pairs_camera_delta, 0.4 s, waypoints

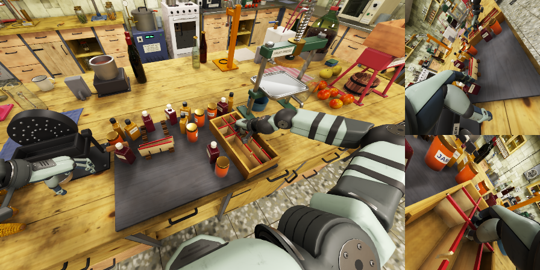R 177 -6 734, -1 56 83, -46 -74 49, 3, tips 13 32 105, 20 47 105, 5 47 106, -9 36 48. L -366 133 437, 0 64 77, -59 62 -51, 70, tips 12 2 105, 20 -80 105, 6 -81 105, -8 -34 55. Base. Head -21 50. Camera 628, 0 -64 -77

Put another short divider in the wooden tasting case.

R: position x=+0 y=+0 z=+0 rotation rx=+0.6 ry=+0.0 rz=+0.0 grip=+11 thumb thumb_x=+0 thumb_y=-6 thumb_z=+0 index index_x=+0 index_y=+5 index_z=+0 middle middle_x=+0 middle_y=+5 middle_z=+0 ring ring_x=+0 ring_y=-1 ring_z=+4 | L: position x=+0 y=+0 z=+0 rotation rx=-0.2 ry=+0.5 rz=+0.3 grip=+1 thumb thumb_x=+0 thumb_y=+0 thumb_z=+0 index index_x=+0 index_y=+0 index_z=+0 middle middle_x=+0 middle_y=-1 middle_z=+0 ring ring_x=+0 ring_y=+0 ring_z=-1 | base forward=+0 left=-1 turn_left=+0.0 | head pan=+0.2 tilt=+0.0
